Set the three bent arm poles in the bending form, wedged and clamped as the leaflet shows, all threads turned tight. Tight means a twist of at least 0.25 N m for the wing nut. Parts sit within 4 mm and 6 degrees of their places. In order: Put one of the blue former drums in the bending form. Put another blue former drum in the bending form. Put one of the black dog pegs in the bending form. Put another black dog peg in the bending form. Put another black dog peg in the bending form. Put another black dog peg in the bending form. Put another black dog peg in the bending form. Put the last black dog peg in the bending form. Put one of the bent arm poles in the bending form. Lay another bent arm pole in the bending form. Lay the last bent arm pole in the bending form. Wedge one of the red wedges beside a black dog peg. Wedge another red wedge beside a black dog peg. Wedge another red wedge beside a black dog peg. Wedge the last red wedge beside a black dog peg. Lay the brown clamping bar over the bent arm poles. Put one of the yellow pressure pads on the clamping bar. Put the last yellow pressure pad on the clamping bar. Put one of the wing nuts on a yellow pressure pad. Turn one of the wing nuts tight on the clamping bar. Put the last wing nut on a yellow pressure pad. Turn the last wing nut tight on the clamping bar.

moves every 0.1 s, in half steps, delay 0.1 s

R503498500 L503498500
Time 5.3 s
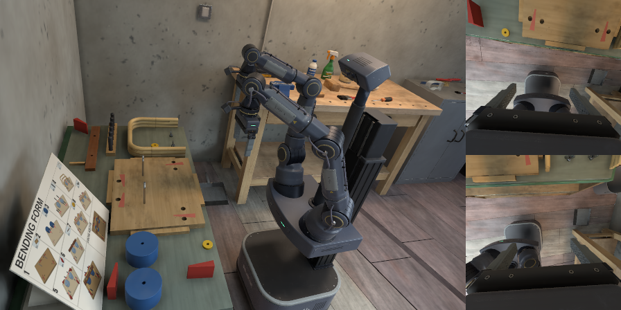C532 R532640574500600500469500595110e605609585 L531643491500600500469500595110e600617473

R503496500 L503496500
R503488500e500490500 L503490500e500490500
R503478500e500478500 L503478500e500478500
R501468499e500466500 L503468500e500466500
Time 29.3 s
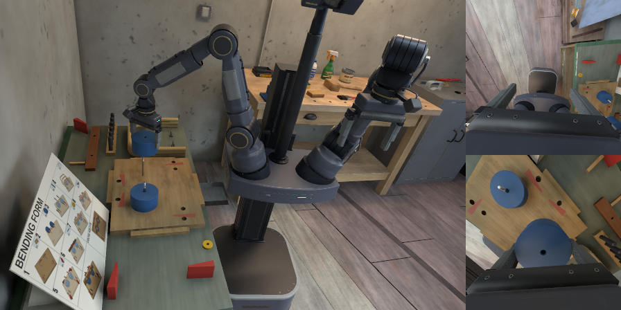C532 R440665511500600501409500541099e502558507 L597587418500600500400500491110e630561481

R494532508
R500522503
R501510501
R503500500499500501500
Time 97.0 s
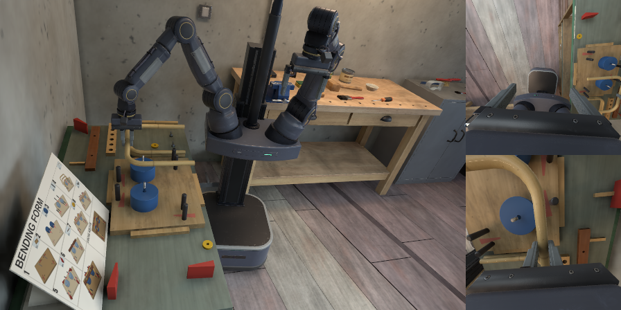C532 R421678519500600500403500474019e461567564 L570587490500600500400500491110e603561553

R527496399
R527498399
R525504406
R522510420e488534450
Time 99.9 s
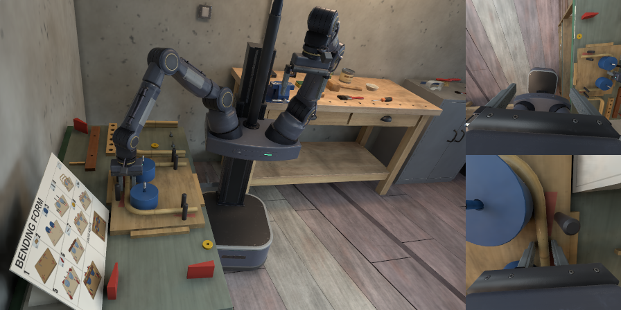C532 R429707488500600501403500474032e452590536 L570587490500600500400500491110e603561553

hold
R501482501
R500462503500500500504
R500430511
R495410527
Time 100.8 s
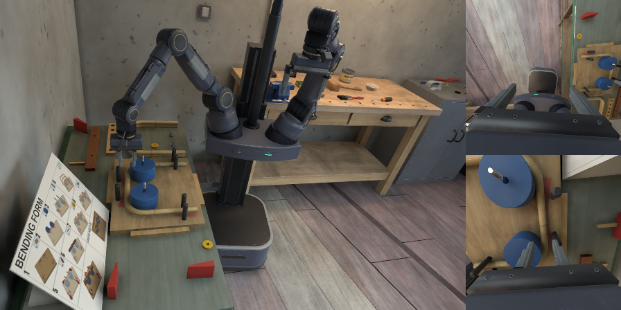C532 R425684504500600501403500474036e457574553 L570587490500600500400500491110e603561553

R470492624
R470496627
R472498623
R470498624
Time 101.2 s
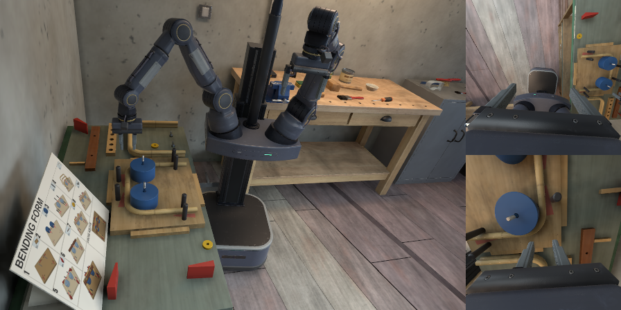C532 R420683526500600501403500474036e459569563 L570587490500600500400500491110e603561553

R471498626500500500500
R472496623
R470496624
R470498621
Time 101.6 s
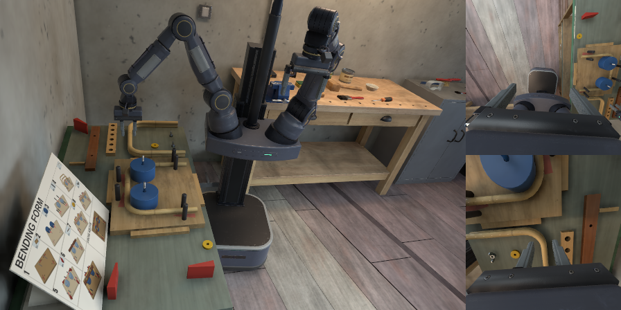C532 R413683552500600501403500474036e462566571 L570587490500600500400500491110e603561553

R470502621
R472508617
R478532597
R484556572499500501500
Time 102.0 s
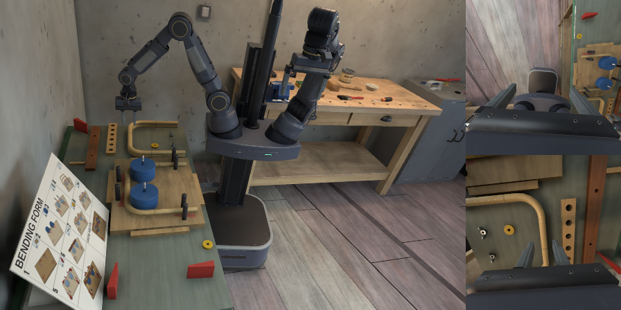C532 R407684577500600501403500474036e460566575 L570587490500600500400500491110e603561553

R492562541
R498552518
R501536504
R501524501
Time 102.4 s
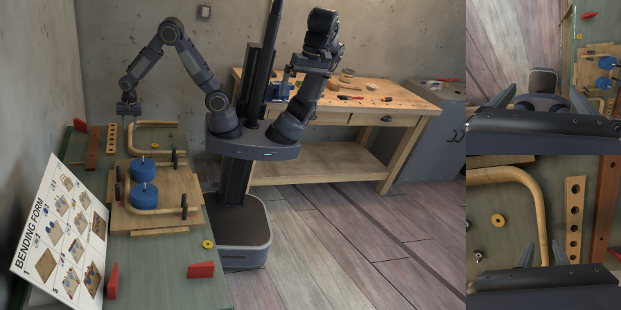C532 R406697584500600500403500474036e451573578 L570587490500600500400500491110e603561553

R501510501
R501502501
hold
hold
R503516500
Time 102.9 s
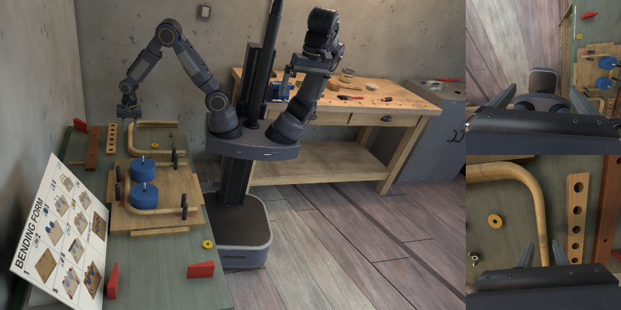C532 R406699584500600500403500474036e449575578 L570587490500600500400500491110e603561553

R504534499
R503542500
R501536501500500500464
R501522501
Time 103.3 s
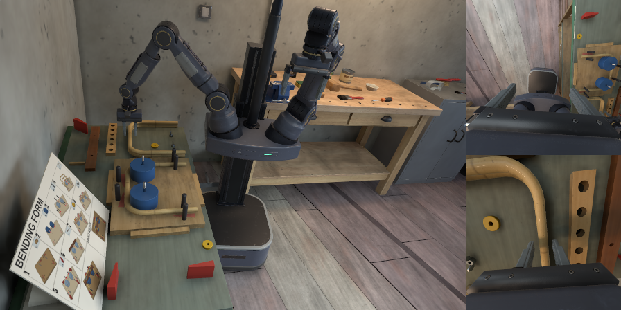C532 R406705584500600500403500474036e445578578 L570587490500600500400500491110e603561553

R501508501
R501500501
hold
hold
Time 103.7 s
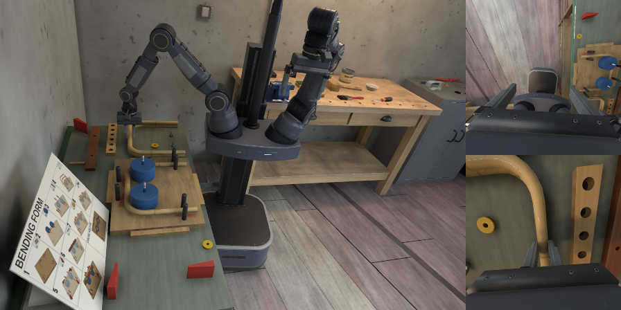C532 R406708584500600501403500474019e443580578 L570587490500600500400500491110e603561553

R501484501
R503462500
R504430496
R504406487
R509402469
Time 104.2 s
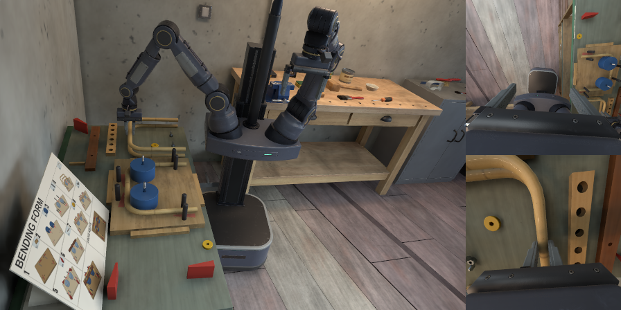C532 R406700583499600500403500474019e448575577 L570587490500600500400500491110e603561553

R513406451
R519426428
R524448413
R527470401
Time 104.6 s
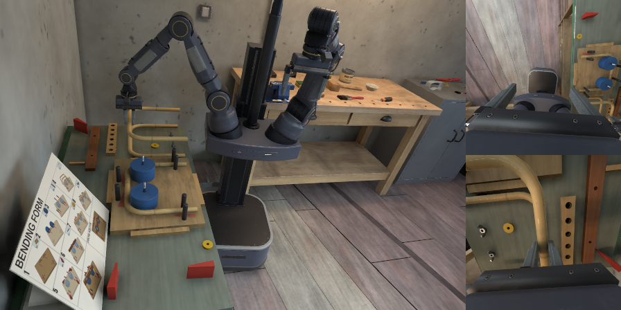C532 R408682573499600501403500474019e461565575 L570587490500600500400500491110e603561553

R528486397
R530494393
R528496391
R528496394
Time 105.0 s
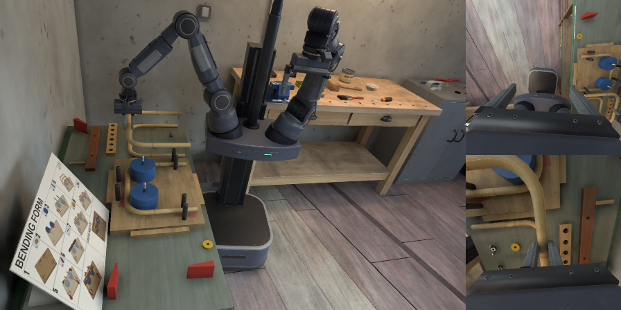C532 R413678552499600501403500474019e465564573 L570587490500600500400500491110e603561553

R528498394e482514479
R527498396
R527496396
R530496393
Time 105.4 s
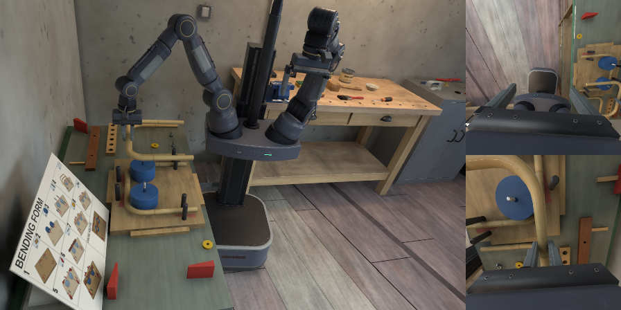C532 R419678529499600501403500474019e462566568 L570587490500600500400500491110e603561553

R528496394
R527496396
R528496394
R527504401
